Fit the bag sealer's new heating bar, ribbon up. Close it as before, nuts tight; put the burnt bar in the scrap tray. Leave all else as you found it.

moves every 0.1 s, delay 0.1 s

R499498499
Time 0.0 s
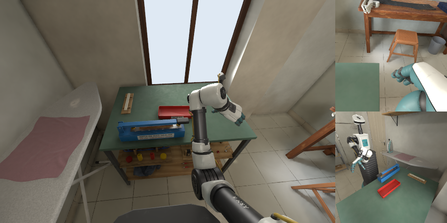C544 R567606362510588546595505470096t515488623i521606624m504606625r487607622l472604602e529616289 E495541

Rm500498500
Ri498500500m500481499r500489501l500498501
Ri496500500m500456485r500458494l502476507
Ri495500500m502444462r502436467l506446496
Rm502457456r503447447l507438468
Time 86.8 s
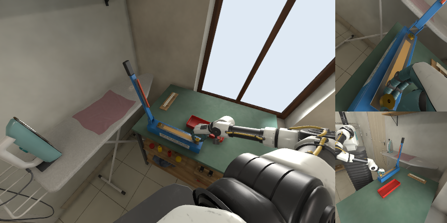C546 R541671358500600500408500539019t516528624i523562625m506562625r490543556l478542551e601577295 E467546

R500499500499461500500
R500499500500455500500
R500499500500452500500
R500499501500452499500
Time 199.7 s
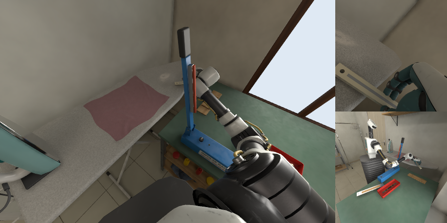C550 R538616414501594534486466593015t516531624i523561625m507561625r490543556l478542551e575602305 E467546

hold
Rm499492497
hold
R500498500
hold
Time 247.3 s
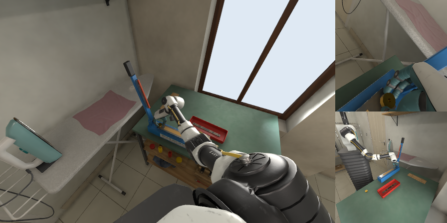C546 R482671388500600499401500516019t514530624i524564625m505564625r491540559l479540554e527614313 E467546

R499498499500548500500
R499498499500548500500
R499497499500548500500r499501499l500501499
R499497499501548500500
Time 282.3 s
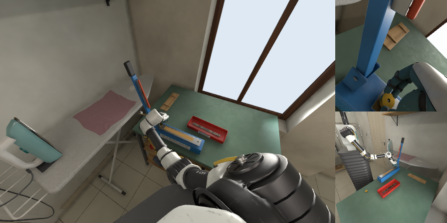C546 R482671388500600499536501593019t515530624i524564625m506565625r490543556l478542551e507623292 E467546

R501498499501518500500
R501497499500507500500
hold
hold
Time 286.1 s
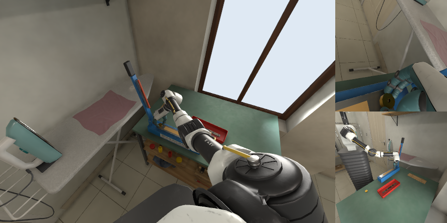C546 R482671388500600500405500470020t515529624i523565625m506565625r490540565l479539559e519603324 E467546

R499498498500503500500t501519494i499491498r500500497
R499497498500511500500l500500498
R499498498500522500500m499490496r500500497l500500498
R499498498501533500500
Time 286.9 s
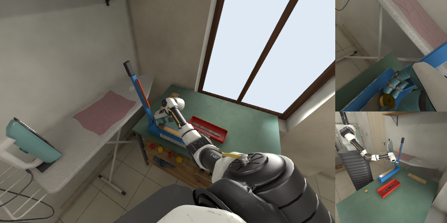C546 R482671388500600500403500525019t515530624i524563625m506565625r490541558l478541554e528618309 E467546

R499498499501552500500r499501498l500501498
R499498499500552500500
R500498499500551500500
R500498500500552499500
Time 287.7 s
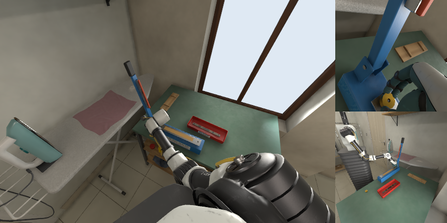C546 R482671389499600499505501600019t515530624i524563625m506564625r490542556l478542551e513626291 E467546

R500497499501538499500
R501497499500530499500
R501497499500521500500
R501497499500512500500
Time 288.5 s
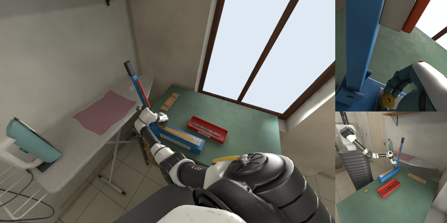C546 R482671388500600500562500578019t515530624i524563625m506564625r490542556l478542551e502620296 E467546

R501498499500487500500t500499500i500501500m500501500r500499500
R500498499500479500500t499498500i500503500m500503500r500499500
R500498499500464500500t499496500i500504500m500505500
R501498499500453500500i500504500m500505500
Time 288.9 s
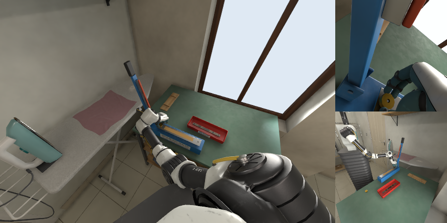C546 R482671389500600500550500586023t516527625i524565625m506565625r490541556l478542551e504622294 E467546

R501498499500446500500m500503500
R500498499500444501500i500502500r500500503l501498502
R499498499500445501500r500499503l501498503
R499498499501446501500r500499507l501498506
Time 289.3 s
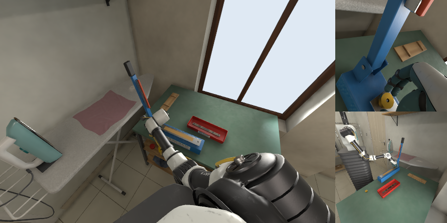C546 R482671389500600499488501599030t515524625i524569625m507570625r490541557l478541552e516626291 E467546

R499498499501445501500
R499498498500445501500
R499497499500445501500r500500502l500500502
R499498499500445501500r500500502l500500502
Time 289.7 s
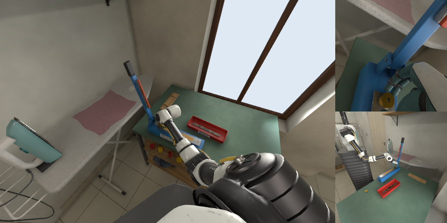C546 R482671389501600500426501567030t515524625i524569625m507570625r490540563l479539557e527624299 E467546

R499498499500446501500r500500502
R499497499499448501500r500500502
R499497499499455501500
R499496498499464501500
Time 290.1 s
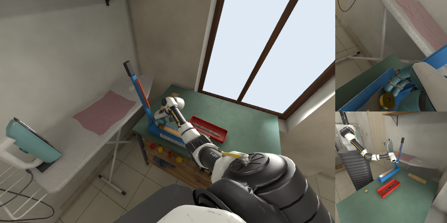C546 R482672389501600500400501504030t515524625i524569625m507570625r490540565l479539559e526613314 E467546

R499497497500478500500
R499497497500490500500
hold
hold
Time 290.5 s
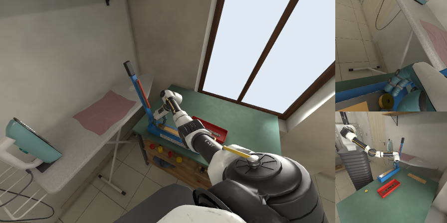C546 R482671388500600500405500470030t515524625i524569625m507570625r490540566l479539559e519603324 E467546

hold
R500498499t500506500i500495500m500495500
hold
Rm500495500
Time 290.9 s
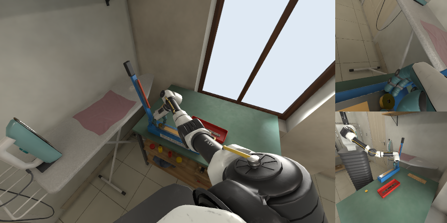C546 R482671388500600499405500470029t515525625i524569625m507569625r490540566l479539559e518603324 E467546

Rt500500499i500495500m500495500
Ri500495500m500495500
Rt500505499i499499500m500498499
Rt501514497i499497499m499497498r500500498l500500499
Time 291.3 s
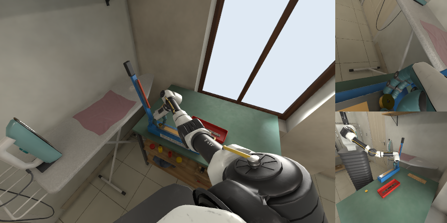C546 R481671388500600499405500470022t515526624i524563626m507563626r490540566l479539559e518603324 E467546

Rt502522494i498494497m499494496r500500497l501500497
Rt502523493i499491497m499491496
Rr500500497
Rt502520494i499490497r500500497l501500498
Rl500500498
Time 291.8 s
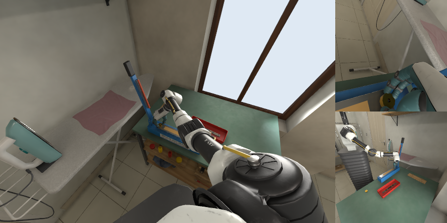C546 R482672388500600499405500470019t515529624i524564625m506564625r490540563l479539557e518603324 E467546

R499497498500503500500r500500497l500500498
R499497498500508500500l500500498
R500497498501516500500r500501497l500501498
R500498498501525500500
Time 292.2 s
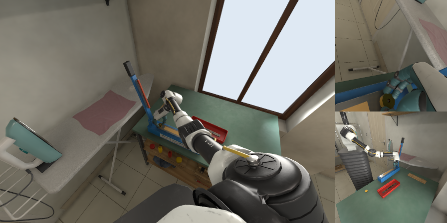C546 R482671388500600499404500474019t514529624i524563625m506564625r490540560l479539554e520605323 E467546

R500498499501531500500
R499498499500534500500r500501498l500501498
R499498499500535500500
R499498499500535500500
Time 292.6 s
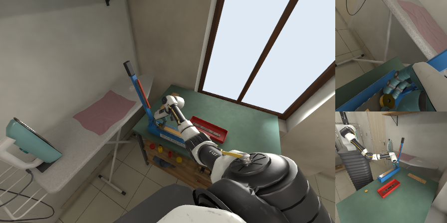C546 R482671388500600500401500510019t514529624i524563625m506564625r490541558l478541552e527615313 E467546

R499498499500535500500t504520493i498491497r499501499l500501499
R500498499501535500500
R500498499501535500500
R500497500501535500500t504515496i498494498m500493497r500501500
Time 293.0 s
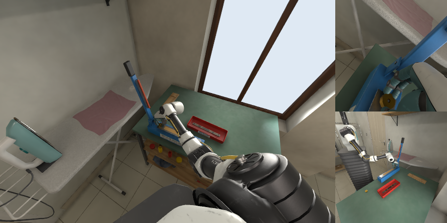C546 R482671388500600500415500553019t514529624i524563625m506564625r490542556l478542551e529622303 E467546

R500497500500535500500t503514496
R500498500500535500500t504516496i498493498m500492497
R500498500500535500500t504518495i499492498m500491497
R500498500500535499500t505520494i499491497m500489496
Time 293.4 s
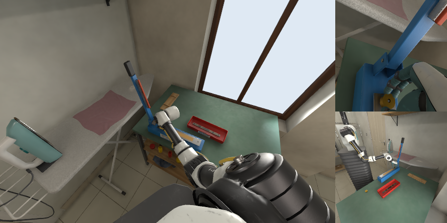C546 R482671388499600500447500585019t514529624i523563625m506565625r490543556l478542551e524626295 E467546

R501498499500531499500
R501498499500523499500
R501498499501516499500t507520494
R502498499500513499500
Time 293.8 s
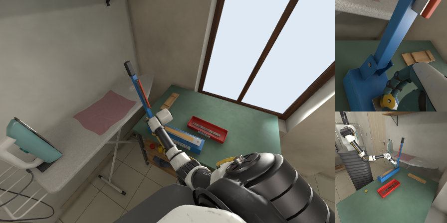C546 R482671388499600500484500599018t512530624i524562625m507565625r490543556l478542551e517626291 E467546

R502497499500512499500
R500498499500500500500t509520494i498493498m498488495
hold
hold
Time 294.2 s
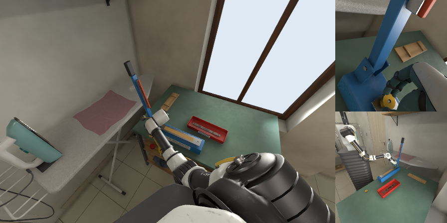C546 R482671388500600500496500600018t512530624i524561624m507565626r490543556l478542551e515626290 E467546

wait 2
Rt509519494
Rt504509498i499497499m500495498
Rt500499500i500501500m500501500
Rt499498500i500503500m500502500
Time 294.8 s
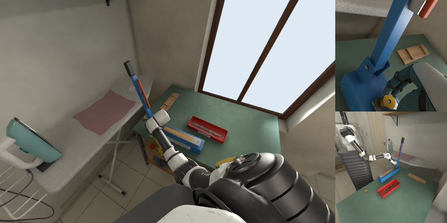C546 R481671389499600500492500600019t513529624i524561625m507565625r490543556l478542551e515626290 E467546

Rt500496500i500505500m500504500
Rt501491500i500510500m500509500r500499502l500499502
Rt502492500i500510500m500507500r500499504l500499503
Rt502495500i500506501m500504500l501498506
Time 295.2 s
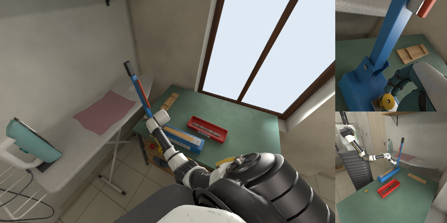C546 R481671389500600500492500600033t513523625i524569625m507572626r490542557l478541551e515626290 E467546

Rt501499500r500499506l501499503
hold
Rr500499505l500500502
Rr500499503l500500503
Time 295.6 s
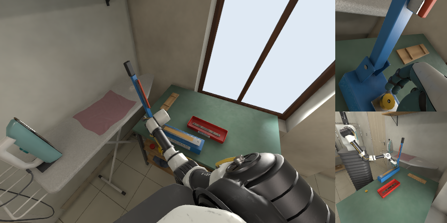C546 R481671389500600500492500600038t515520624i524573626m507574626r490541563l478540555e515626290 E467546

Rr500500502l500500502
R500494498r500500501l500500502
R500487499
R505484502501498500500
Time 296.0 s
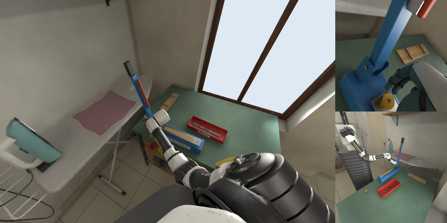C546 R481670388500600500492500600038t515520625i524573626m507574626r490540566l478540558e515626290 E467546

R514487508502494500500l501499501
R528494514504489501500
R541497519507484501500
R552499521511479500500
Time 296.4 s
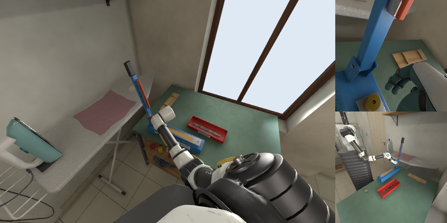C546 R488667393499600503483496598038t515520625i524573626m507574626r490540566l479539560e521626292 E467546

R556500519513477499500
R559501516514475498500
R559501514514475496500
R559502510514476493500
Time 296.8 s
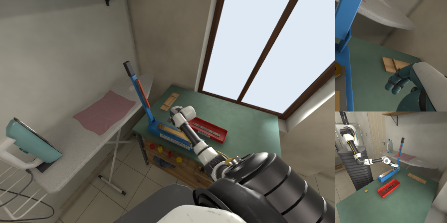C546 R509668401497598519453482587038t515520625i524573626m507574626r490540566l479539560e545624295 E467546

R560503506513477491500
R561505501511478489500
R560505497510479488500
R560505492507480487500
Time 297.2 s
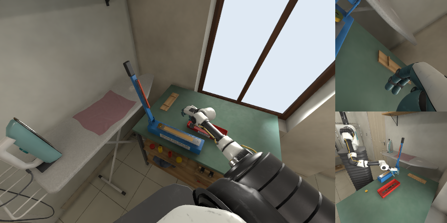C546 R532670404501594534428477565038t515520625i524573626m507574626r490540566l479539560e568615296 E467546

R559505486505481487500
R557505480502483487500
R554506475499484488500
R551506469496485489500
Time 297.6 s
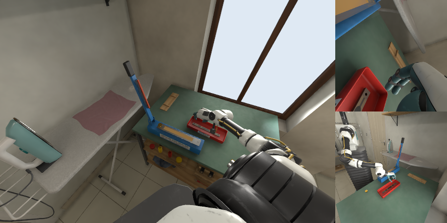C546 R555672399508591541411487544038t515520625i524573626m507574626r490540566l479539560e584601297 E467546

R548505465493486490500
R544505459491487491500
R541505456489488493500
R537506452488489496500
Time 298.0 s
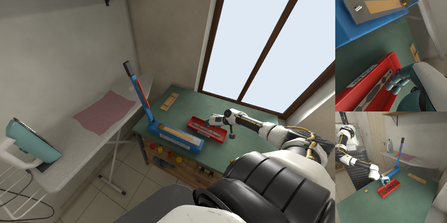C546 R574675385512593535404502528038t515520625i524573626m507574626r490540566l479539560e595585298 E467546

R533505450486490498500
R529505447485490500500
R525505445485491502500
R522505443486492504500
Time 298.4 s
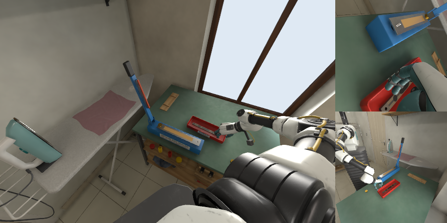C546 R587678366511597521401509513038t515520625i524573626m507574626r490540566l479539560e599572300 E467546

R519505441486493505500
R515505442488494506500
R511506444490495506500
R508505453493496504500
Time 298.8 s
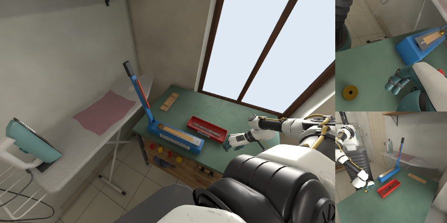C546 R594681344503600506400503503038t515520625i524573626m507574626r490540566l479539560e601569299 E467546

R504505466495497503500
R501503480
hold
hold
